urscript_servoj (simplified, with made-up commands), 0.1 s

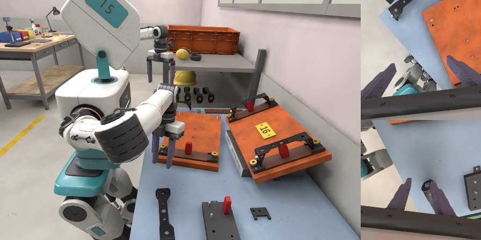R joints 125 48 -105 130 -63 92 15, 302 -198 985, -6 -11 -99, 88 -47 0, 47. L joints 11 119 24 122 134 -101 100, 271 330 1109, 0 -1 -100, 87 -50 1, 128. Torso joints 313. Base. Camera 328 -824 1497, 5 88 -47, 100 -3 4
right: servoj([2.1789, 0.8395, -1.8280, 2.2662, -1.0985, 1.6002, 0.2685])
right: rq_move(161)
left: servoj([0.1960, 2.0779, 0.4193, 2.1285, 2.3437, -1.7612, 1.7443])
left: rq_move(0)
set_torso([0.313])
set_base([0.000, 0.000, 0.0000])

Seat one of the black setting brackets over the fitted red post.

right: servoj([2.1896, 0.9940, -1.8482, 2.3088, -1.1795, 1.7103, -0.1020])
left: servoj([0.1955, 2.0790, 0.4195, 2.1296, 2.3430, -1.7610, 1.7448])
set_base([0.000, 0.000, -0.0004])
